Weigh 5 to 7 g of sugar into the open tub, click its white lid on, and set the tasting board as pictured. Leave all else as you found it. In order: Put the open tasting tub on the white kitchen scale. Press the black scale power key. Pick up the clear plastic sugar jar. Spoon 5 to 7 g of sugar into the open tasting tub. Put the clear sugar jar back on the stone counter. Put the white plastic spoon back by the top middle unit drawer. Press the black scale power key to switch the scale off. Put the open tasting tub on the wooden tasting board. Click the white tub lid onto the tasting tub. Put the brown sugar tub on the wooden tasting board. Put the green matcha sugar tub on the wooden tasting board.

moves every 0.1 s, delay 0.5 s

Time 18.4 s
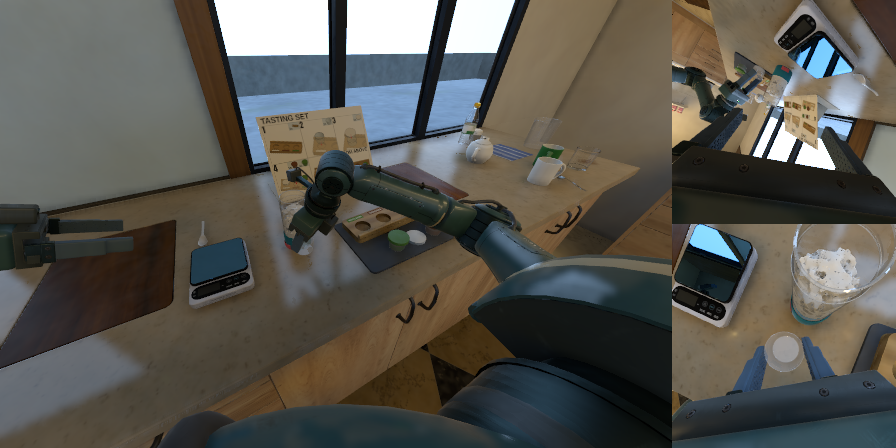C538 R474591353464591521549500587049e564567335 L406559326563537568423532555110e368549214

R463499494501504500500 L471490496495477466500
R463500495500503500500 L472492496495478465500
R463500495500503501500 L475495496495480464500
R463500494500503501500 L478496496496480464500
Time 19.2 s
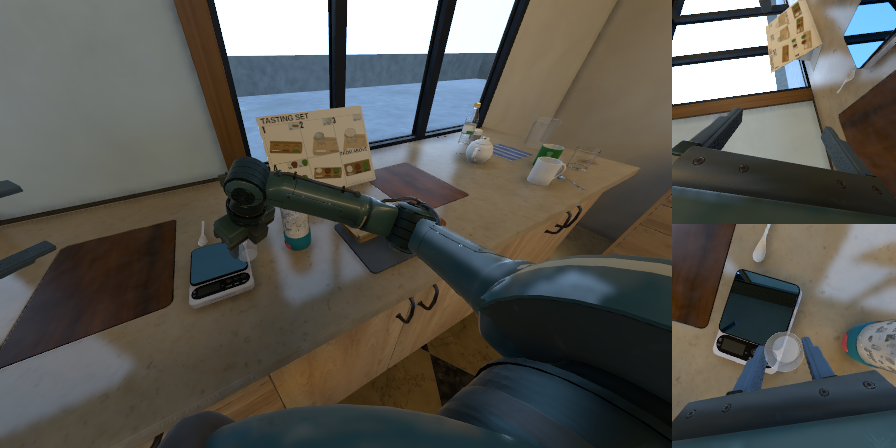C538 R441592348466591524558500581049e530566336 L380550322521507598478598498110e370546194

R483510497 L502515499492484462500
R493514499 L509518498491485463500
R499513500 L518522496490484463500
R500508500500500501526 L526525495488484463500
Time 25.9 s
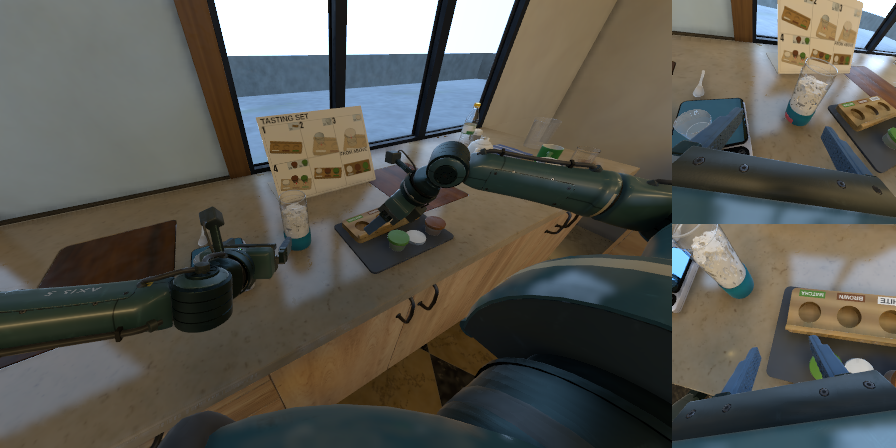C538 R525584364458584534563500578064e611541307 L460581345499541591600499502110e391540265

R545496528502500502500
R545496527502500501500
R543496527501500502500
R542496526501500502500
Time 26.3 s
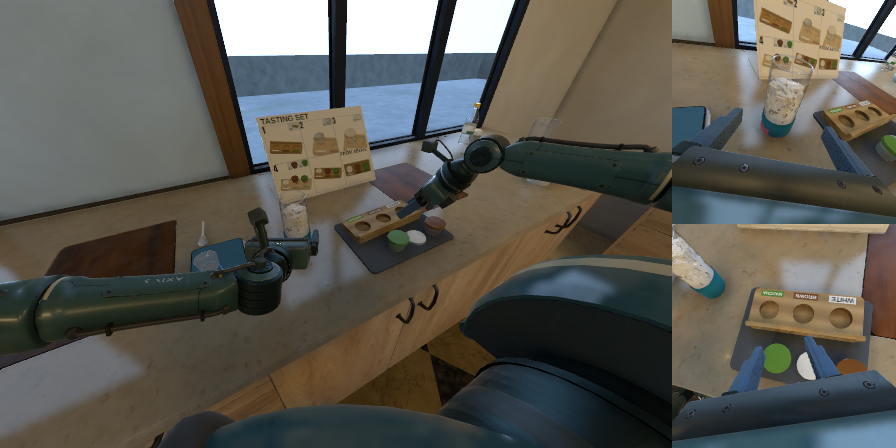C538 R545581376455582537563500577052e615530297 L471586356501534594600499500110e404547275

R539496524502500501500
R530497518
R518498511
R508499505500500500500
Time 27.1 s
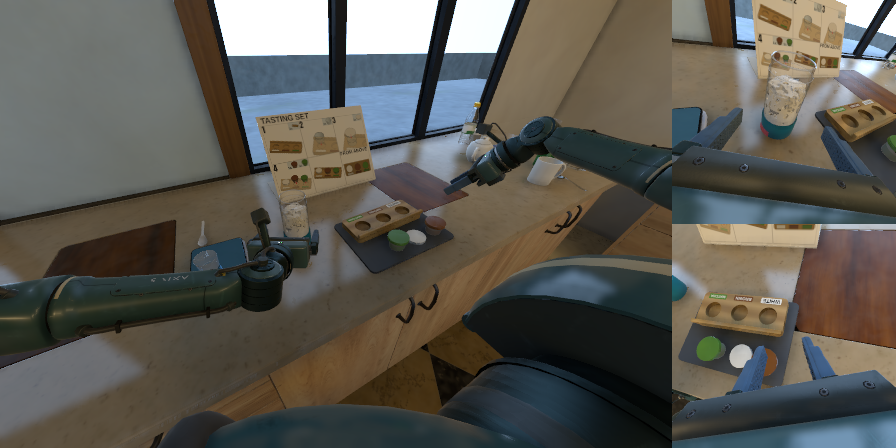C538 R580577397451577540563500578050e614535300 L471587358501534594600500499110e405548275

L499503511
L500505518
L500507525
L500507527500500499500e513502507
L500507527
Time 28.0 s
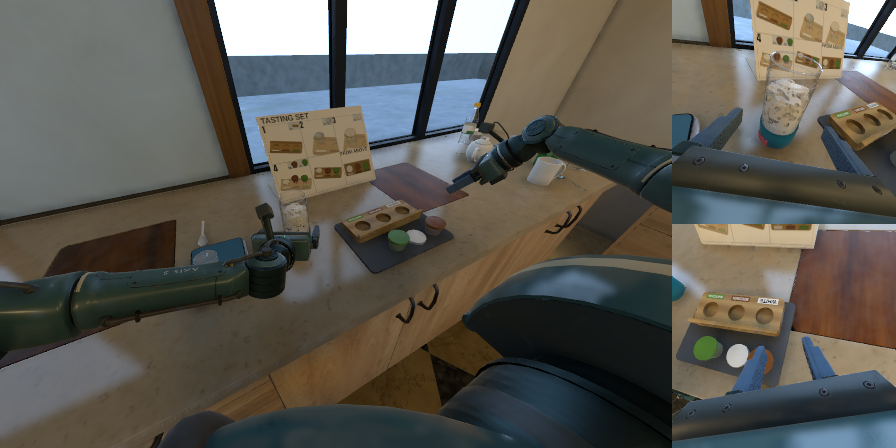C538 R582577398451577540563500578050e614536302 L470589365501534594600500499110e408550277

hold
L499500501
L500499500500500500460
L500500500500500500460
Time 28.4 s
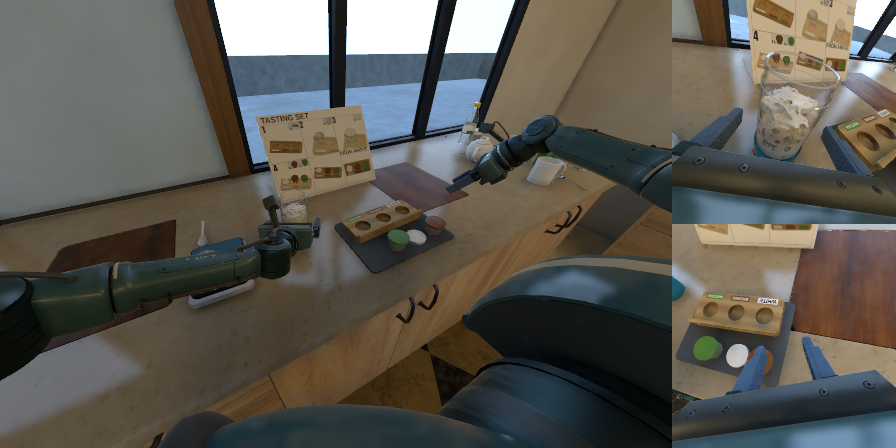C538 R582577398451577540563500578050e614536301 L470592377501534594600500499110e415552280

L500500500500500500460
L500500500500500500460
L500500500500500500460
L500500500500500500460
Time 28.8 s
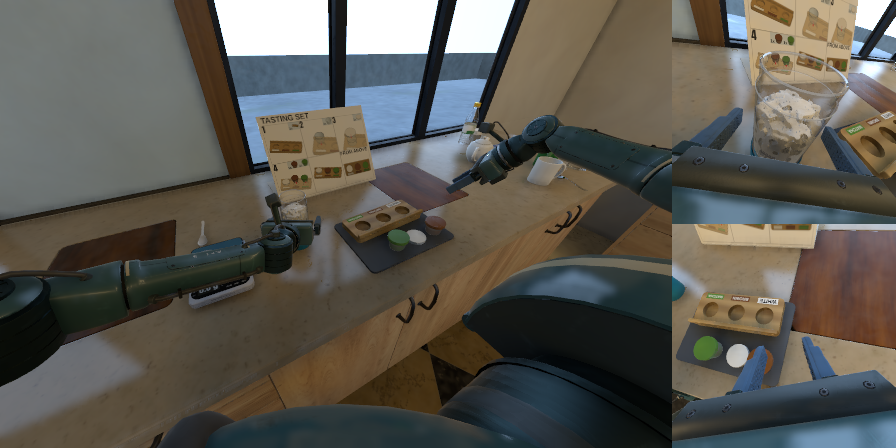C538 R582577398451577540563500578050e614536301 L470593379501534594600500499110e416552280

L500500500500500500460
L500500500500500500490
L500500500500500500490
L500500500500500500490
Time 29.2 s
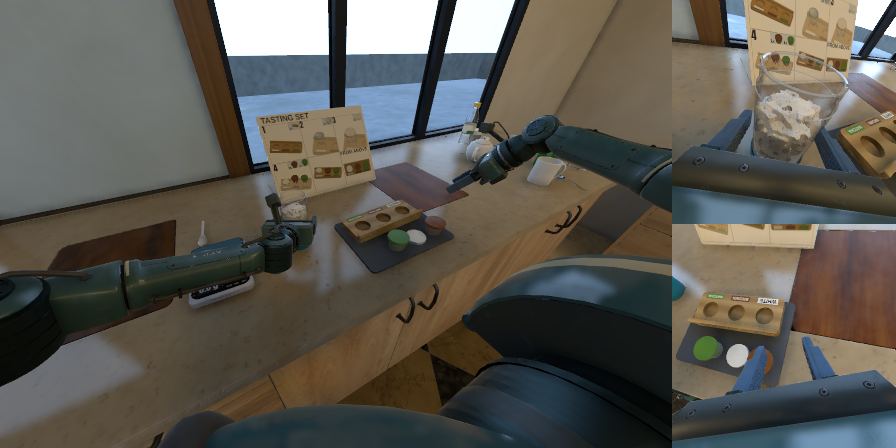C538 R582577398451577540563500578050e614536301 L470593379501534594600500499082e416552280

hold
hold
hold
hold
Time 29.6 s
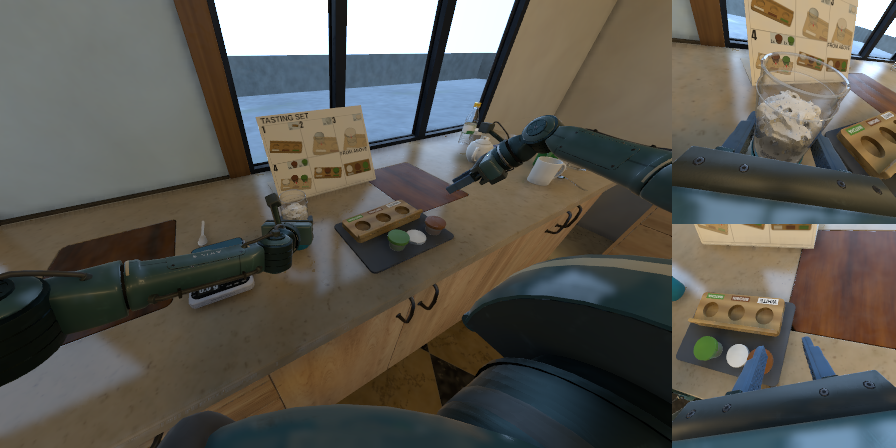C538 R582577398451577540563500578050e614536301 L470593379501534594600500499067e416552280

L500493500
L500485499e498488501
R500500500 L497474496e494481500
L494467492e487478496
L492464488e485477495
L490464486e483477492
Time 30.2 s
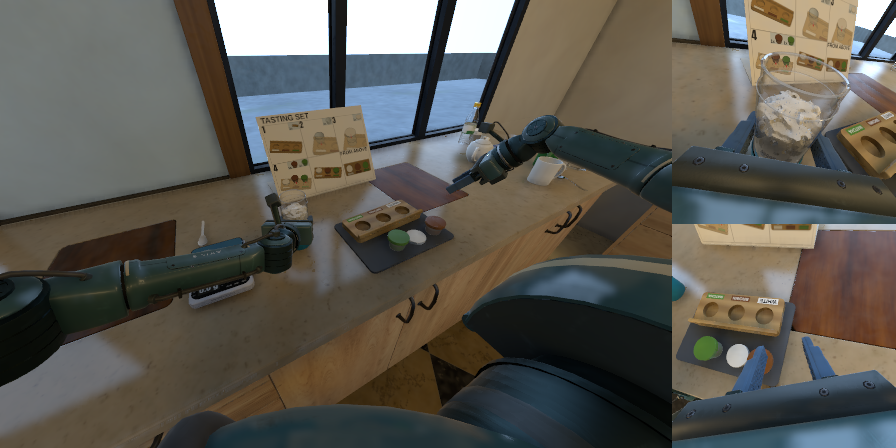C538 R582577398451577540563500578050e614536301 L470593379501535594600500499067e416552280

L491465486e484477491
L491468487e486479491
L494478491e490487493
L496485495e495491496
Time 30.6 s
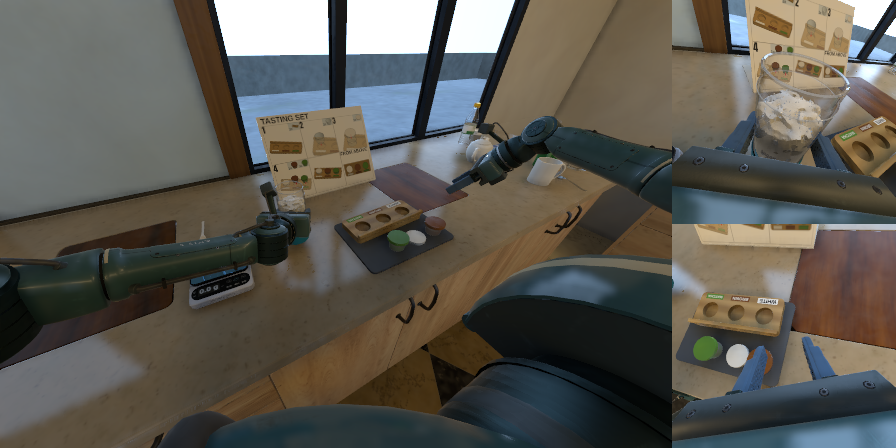C538 R582577398451577540563500578050e614536302 L469582377501535594600500499067e411543279

L498493497
hold
hold
hold
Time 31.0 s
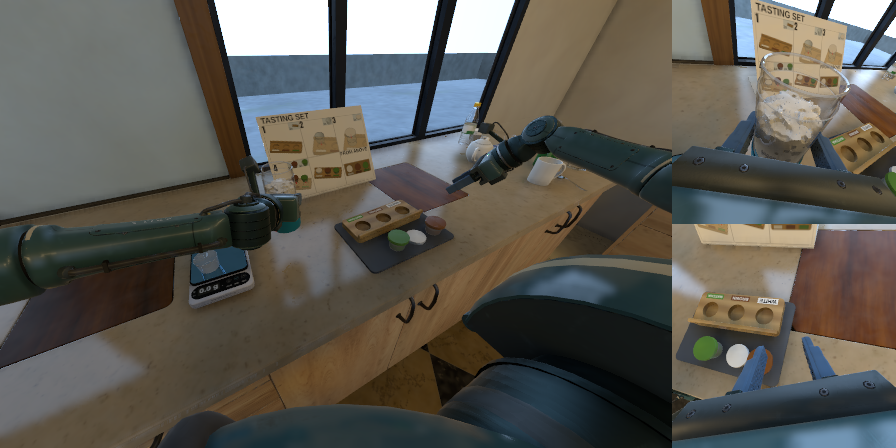C538 R582577398451577540563500578050e614536302 L465569371501535594600500499067e405535276

hold
B500499504
B499499512
B499499521
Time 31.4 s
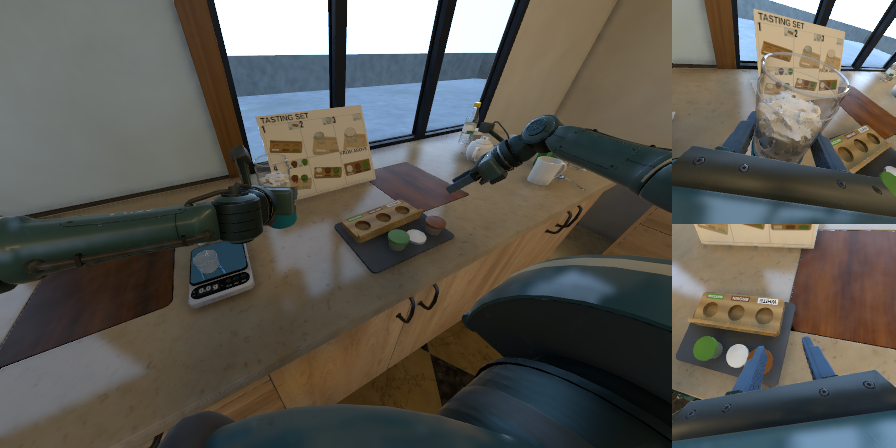C538 R582577398451577540563500578050e614536301 L464565370501535594600500499067e404533274

B499499530
B499498538
B499498545
B499498552
B499497558
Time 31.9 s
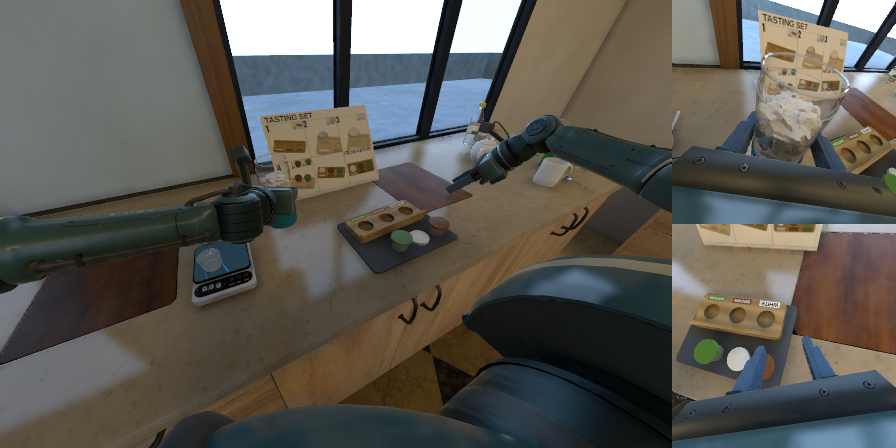C538 R581577398451577540563500578050e614536301 L464565370501535594600500499067e404533275

B498497564
B498496569
B498496573
B498496576
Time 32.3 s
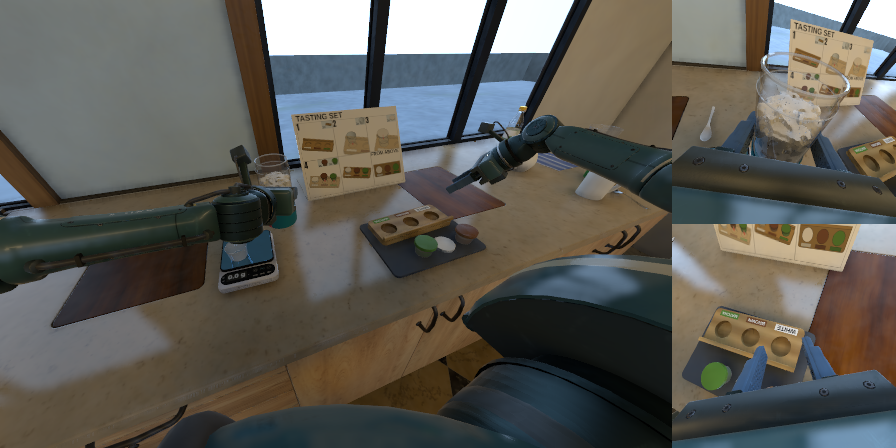C538 R581577398451577540563500578050e614536302 L464565370501535594600500499067e404533274

B498497579
B498496581
B498496581
B498496580
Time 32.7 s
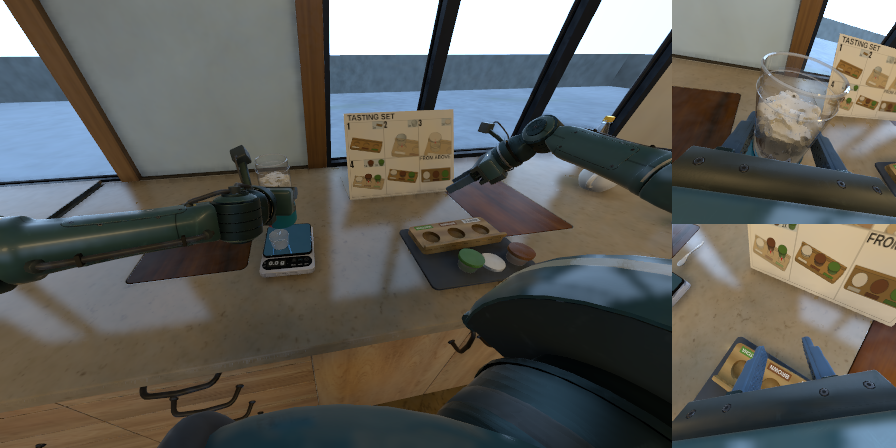C538 R582577398451577540563500578050e614536302 L464565370501535594600500499067e404533274

B498496579
B498496577
B498497574
B498497570
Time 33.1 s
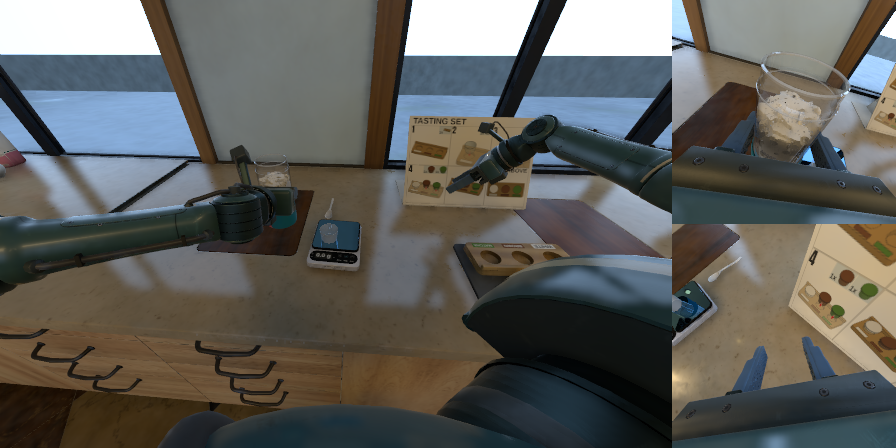C538 R582577398451577540563500578050e614536302 L464565370501535594600500499067e404533274

B498497565
B498497559
B498497553
B499498546
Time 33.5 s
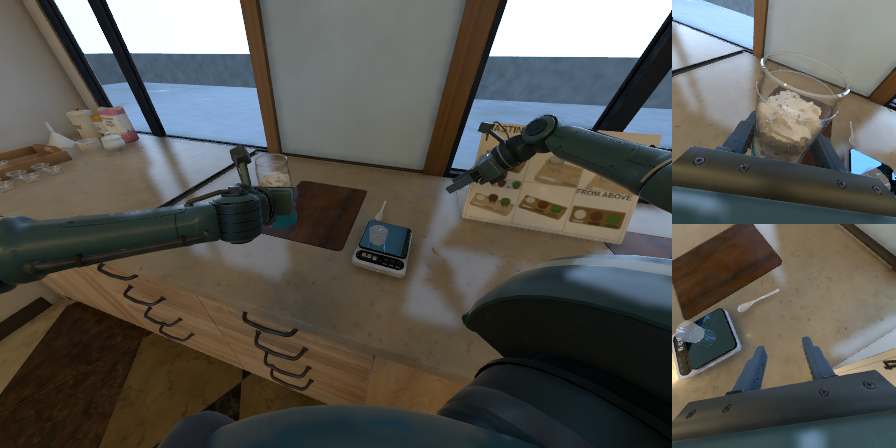C538 R581577398451577540563500578050e614536302 L464565370501535594600500499067e404533274

B499498538
B499498530
B499499523
B500500514
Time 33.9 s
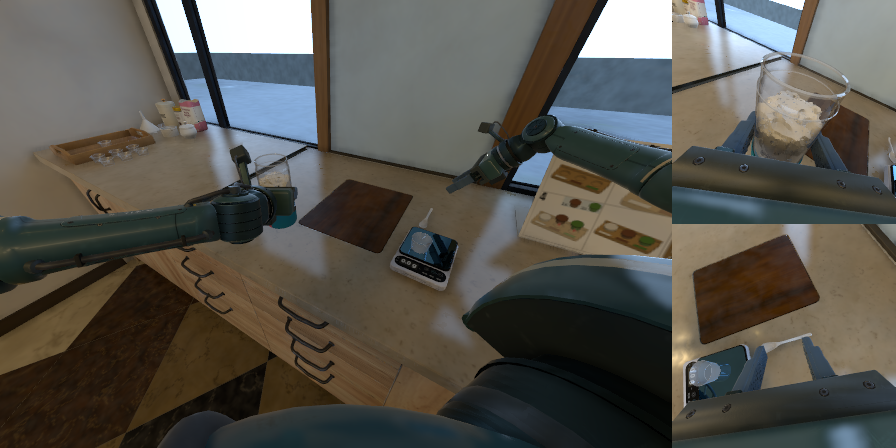C538 R582577398451577540563500578050e615536299 L464565370501535594600500499067e405533276

hold
hold
hold
hold
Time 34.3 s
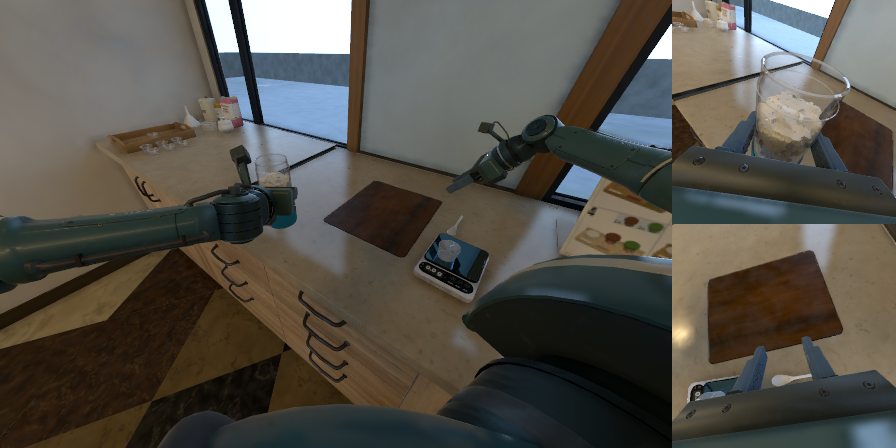C538 R581577398451577540563500578050e614536302 L464565370501535594600500499067e404533274

hold
R502503500
R505508501499500499500
R508515501
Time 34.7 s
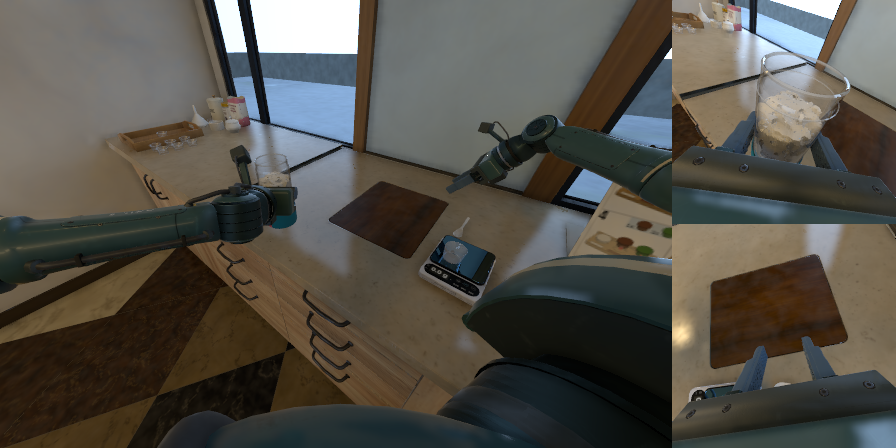C538 R581577398451577540563500578050e614536302 L464565370501535594600500499067e404533274

R511522502499500498500
R516529503498501497500
R519534503497501497500
R518534503497501497500
R517530503498501497500
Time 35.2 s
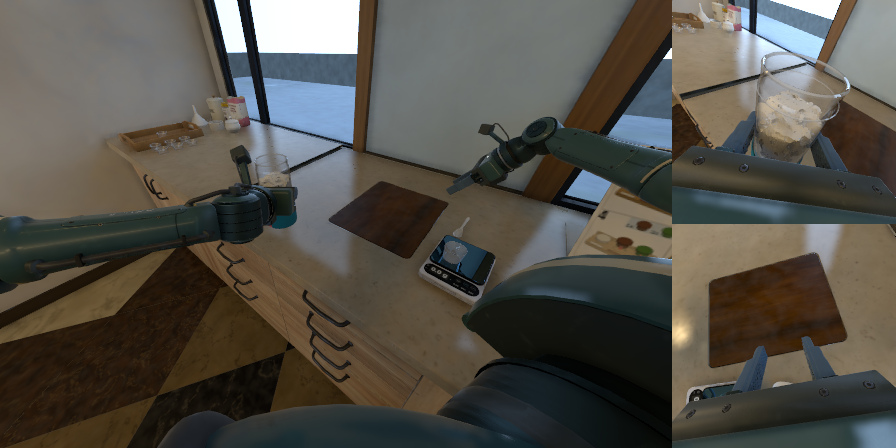C538 R583579398451578540563500578050e614537302 L464565370501535594600500499067e404533274

R512522502
R508514501499500498500
R504506500
R501501500
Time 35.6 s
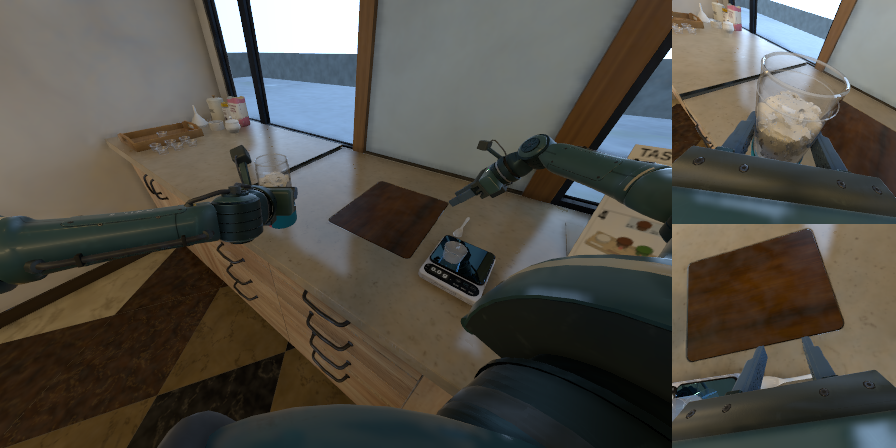C538 R590593400455581537564500577050e612540306 L464565370501535594600500499067e404533274

hold
hold
hold
hold
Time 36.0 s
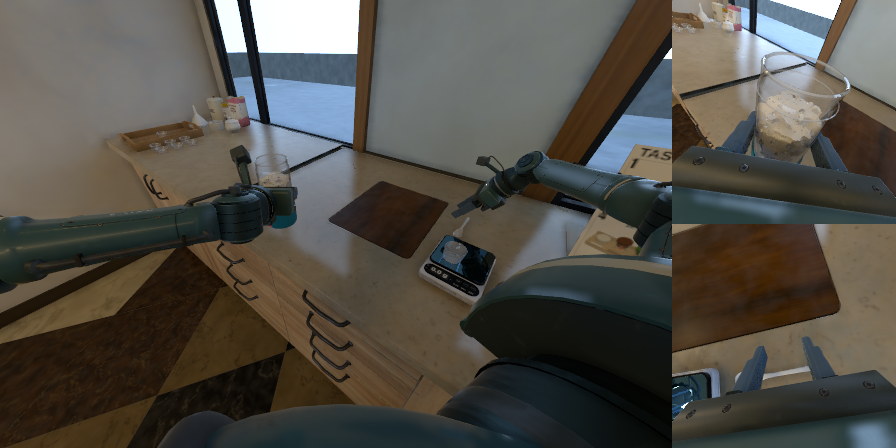C538 R595601401457583536564500577050e610543308 L464565370501535594600500499067e404533274

hold
R502507499
R504515499500501500500
R503516499
R501512499
R500507499
R500504500
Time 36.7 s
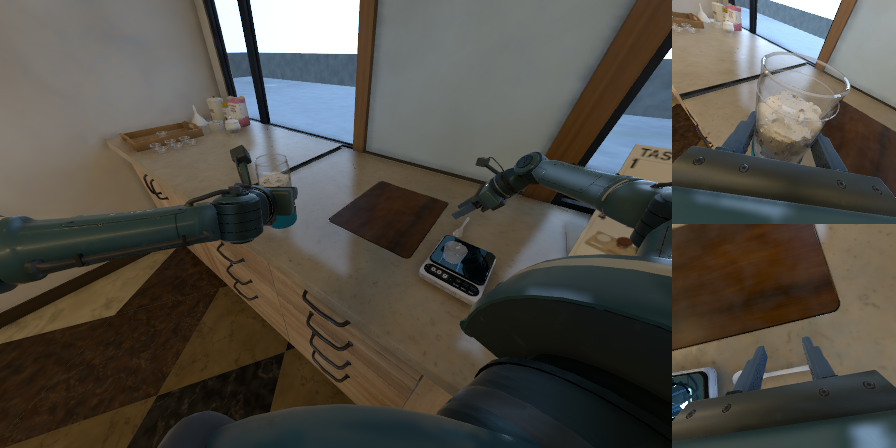C538 R595601401457583536564500577050e610543308 L464565370501535594600500499067e404533274

hold
hold
hold
R504501498500500500500
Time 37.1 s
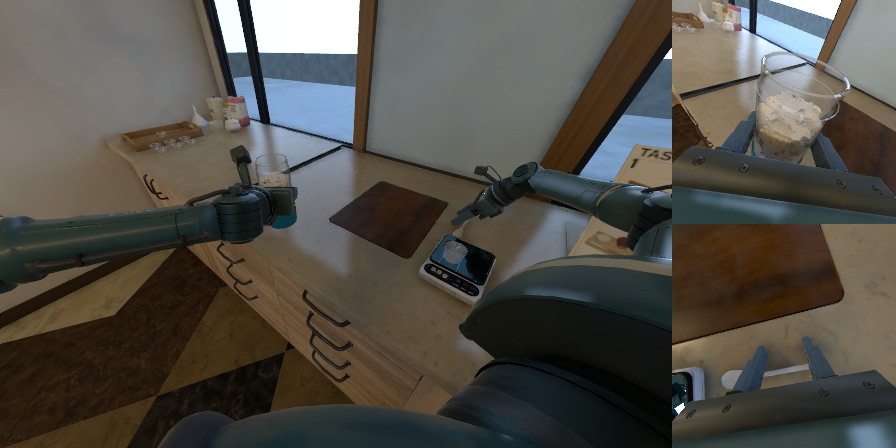C538 R596608400458583536565500576050e610545308 L464565370501535594600500499067e404533274

R507499495500501500500
R510499492500506500500
R510499492500511499500
R510499493500516499500
R510499494500518500500
R509500493500519500500
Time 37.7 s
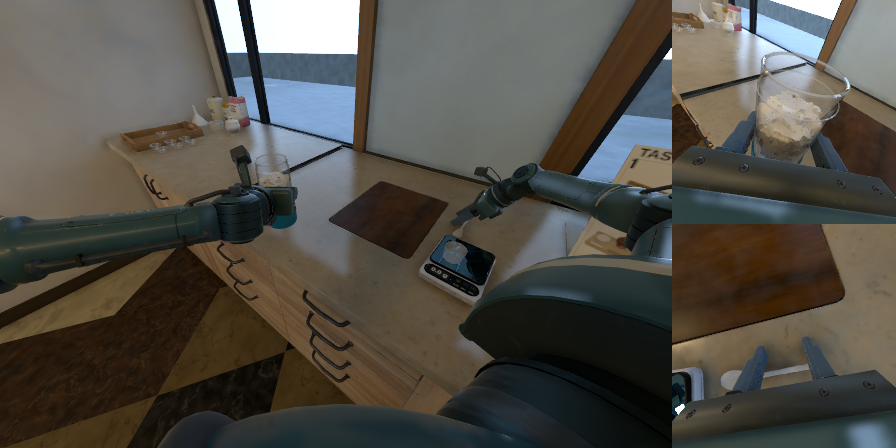C538 R597608400457583537565500576050e610544308 L464565370501535594600500499067e404533274

R508500493500519500500
R508500492500519500500
R508500491500519500500
R507500491500519500500
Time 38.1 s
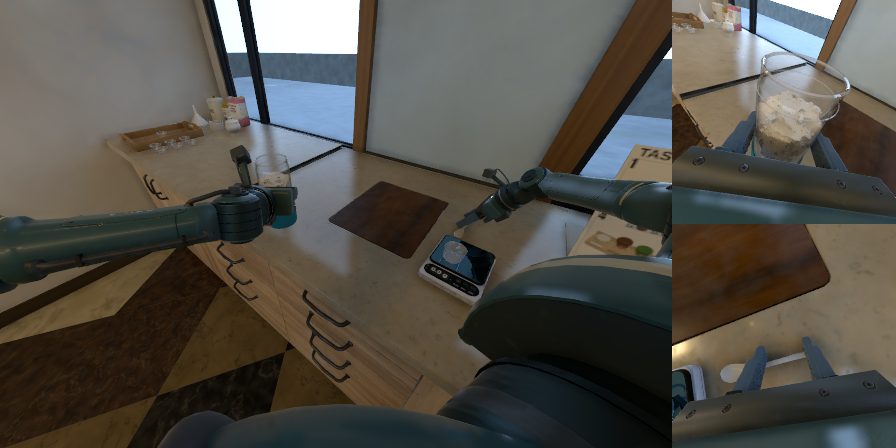C538 R600608397464583543576500565050e613539303 L464565370501535594600500499067e404533274

R507500491500520500500
R507500490500520500500
R506499490500519500500
R505499491501517500500
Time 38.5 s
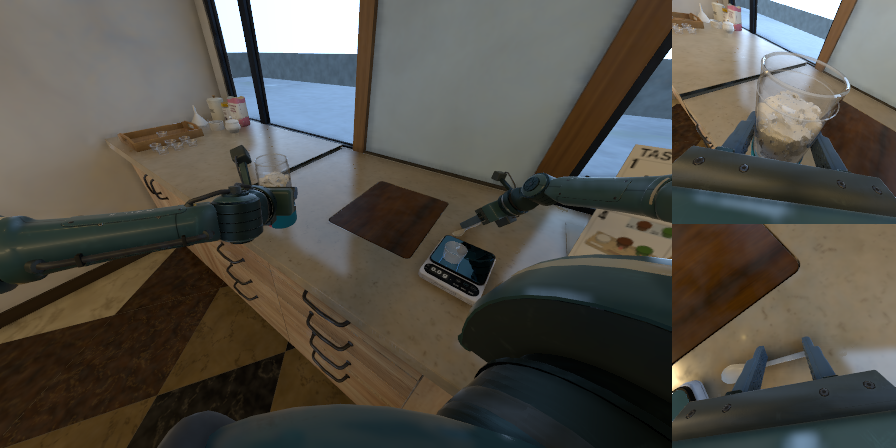C538 R605608394479583552593500537050e615528298 L464565370501535594600500499067e404533274

R504500491500516500500
R502499491500515501500e482478513
R501498491500516501500e492488503
R501493493500514500500e499494496
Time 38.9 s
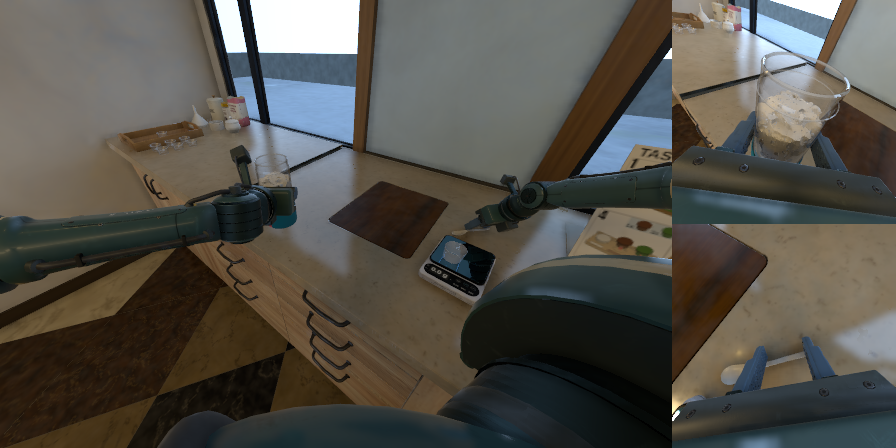C538 R607608390494583555599500512050e613521298 L464565370501535594600500499067e404533274

R502487496500505500500e495488497
R501486498499496500493e490483500
R501492499499489499500e500494495
R501497499499485499493e517512484
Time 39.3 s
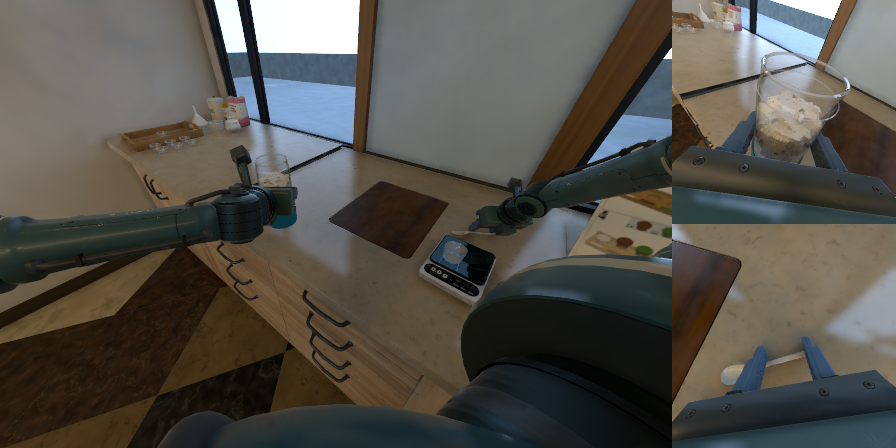C538 R608608386508583555599500485050e605508303 L464565370501535594600500499067e404533274

R500500499498483500493
R499500499498481499495
R498500499498480499500
R499500499498480499500
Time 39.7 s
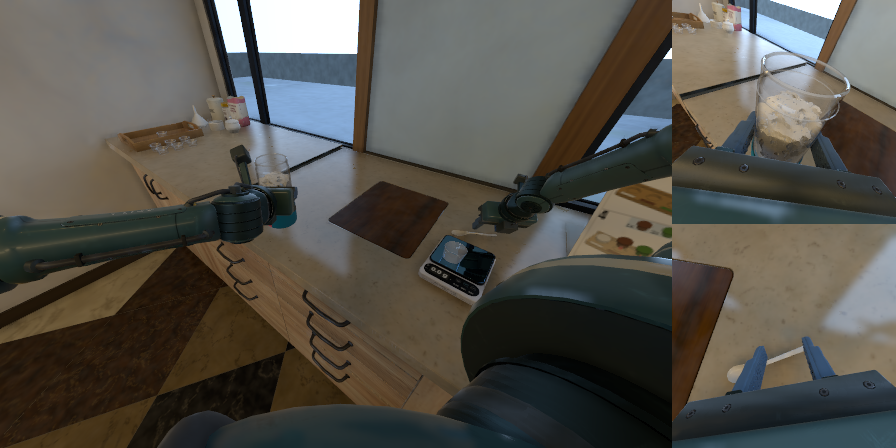C538 R609603384511583554598499482043e604504301 L464565370501534594600500499067e404533274

R500500499499480499500
R500499499499480499500
R500499498499480499500
R500499498499480498500
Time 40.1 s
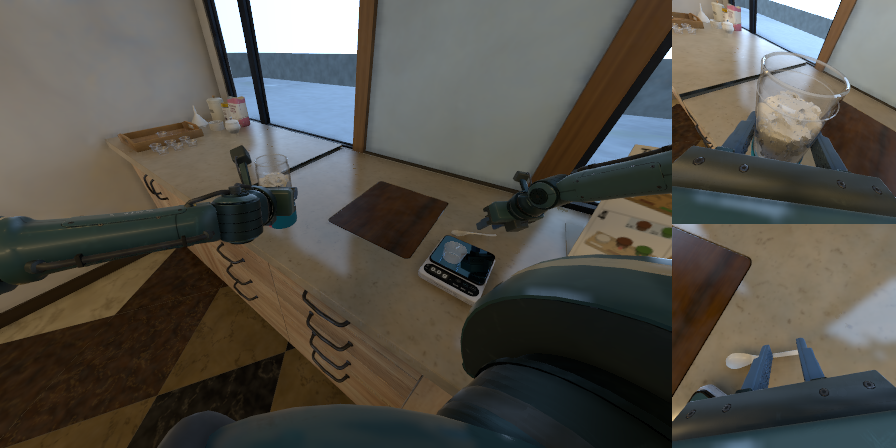C538 R609602384497584554600498508035e614515292 L464565370501535594600500499067e404533274

R500499498498481498500
R501499498498481499500
R501499498498481499500
R501499498498481499500
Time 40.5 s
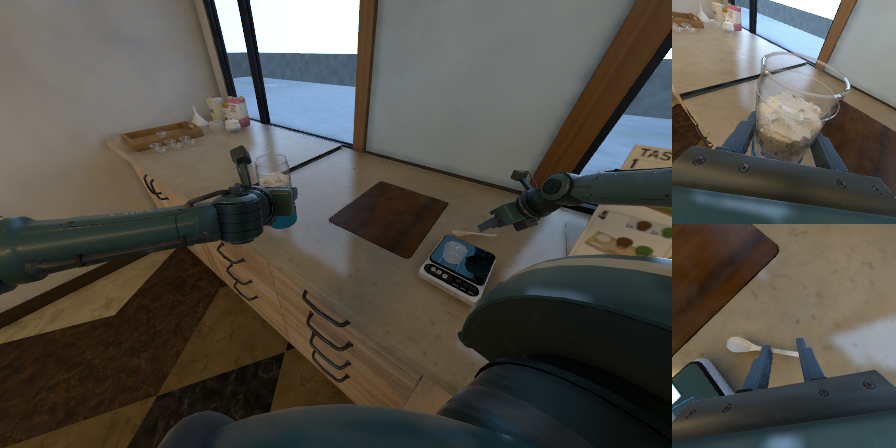C538 R609602383483585549593498537035e617523289 L464565370501535594600500499067e404533274

R501499498499481499500
R501499497499481499500
R501499497498481499500
R501499498498481499500
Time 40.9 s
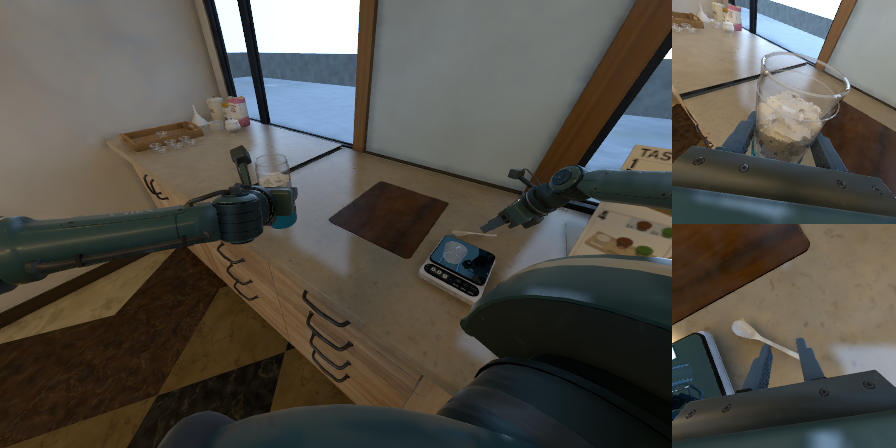C538 R609602382471587540578497562035e618528291 L464565370501535594600500499067e404533274

R501499498498481499500
R501499497498481499500
R501499497499482499500
R501500497499484499500
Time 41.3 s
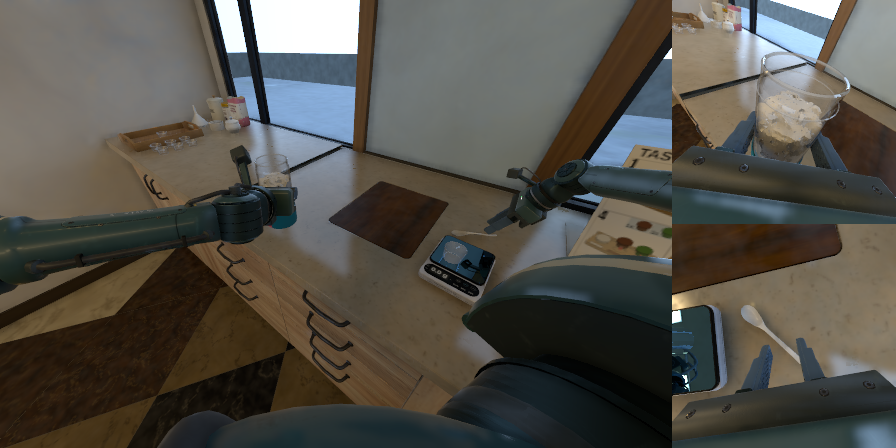C538 R609601381463588530560497580035e617532294 L464565370501535594600500499067e404533274

R501500498499488500500
R501499499499492500500
hold
R500500500500499500500
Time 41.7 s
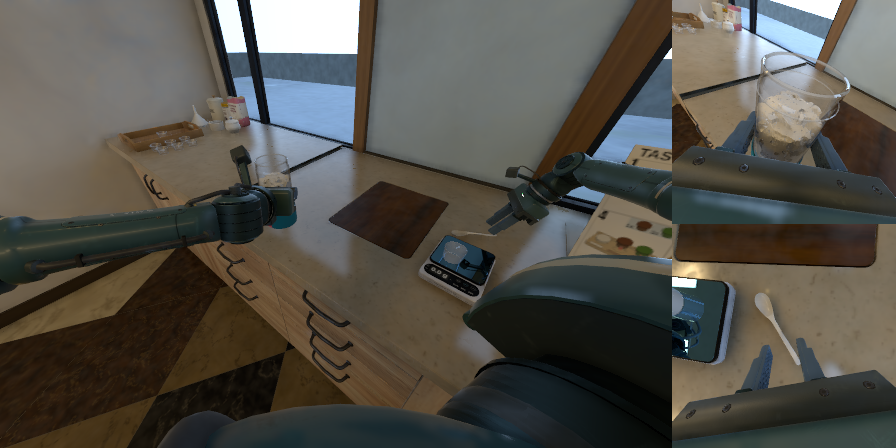C538 R610601380457589514530499595035e614538302 L464565370501535594600500499067e404533274

hold
hold
hold
hold
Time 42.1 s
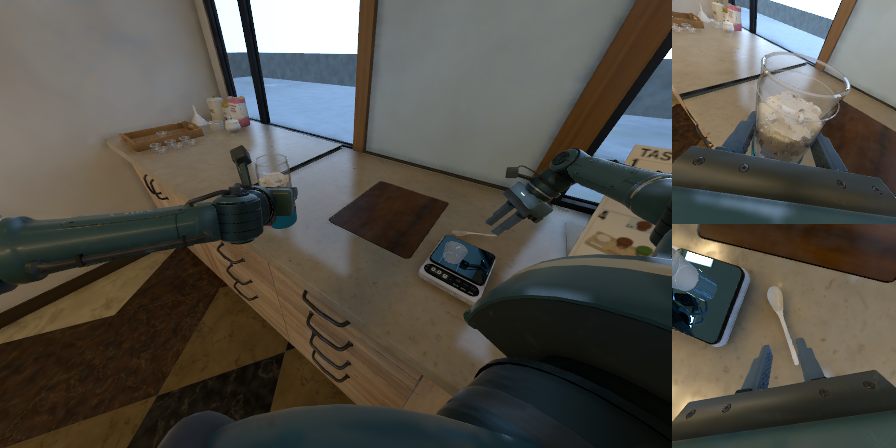C538 R610601379456590506514500599035e612541306 L464565370501535594600500499067e404533274

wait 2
R501502501500498500500
R501506502500497500500
R501511504500495500500
R502514504500494499500
R501513503500495500500
R501511501
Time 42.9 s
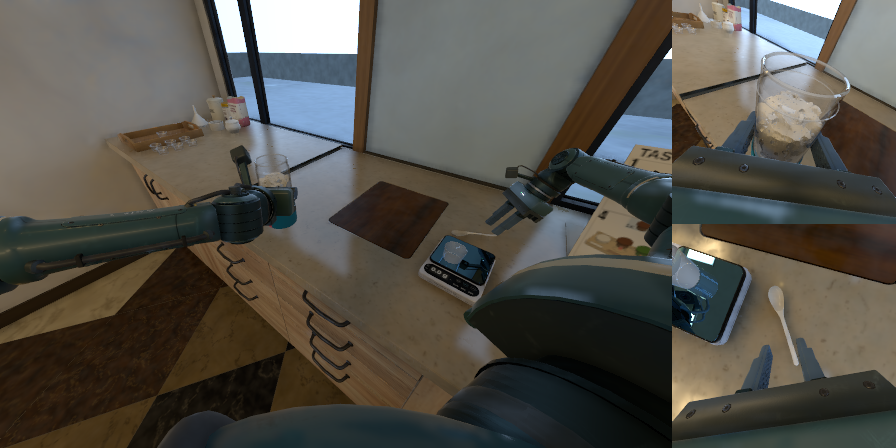C538 R610601380456590506514500599035e611541306 L464565370501535594600500499067e404533274

R501508501
R501505500500500499500
hold
hold
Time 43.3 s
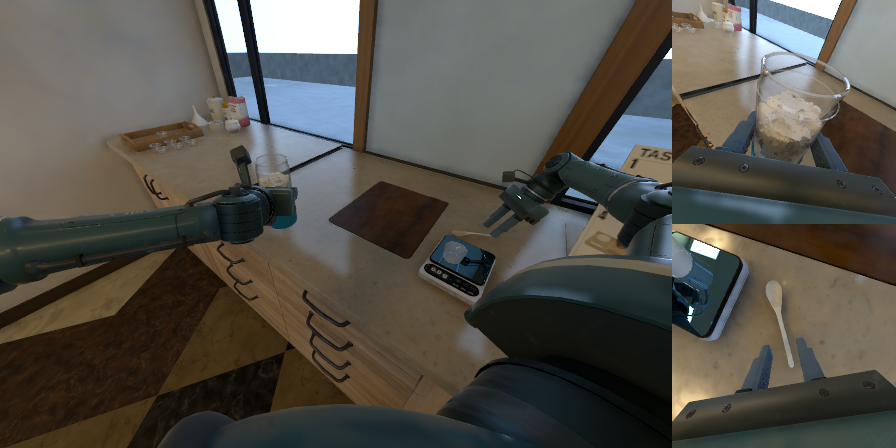C538 R611606381456590503506500600035e607546312 L464565370501535594600500499067e404533274

R500502500500500500465
hold
hold
hold
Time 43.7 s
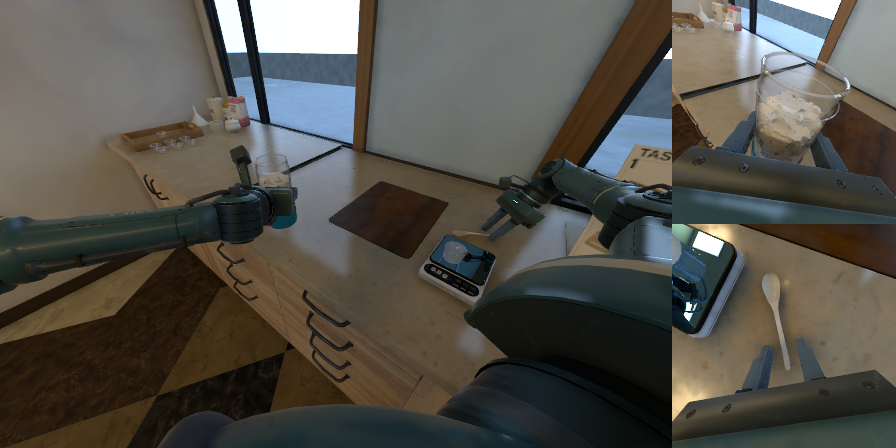C538 R612609382456590502505500600035e606547313 L464565370501535594600500499067e404533274

hold
hold
hold
hold
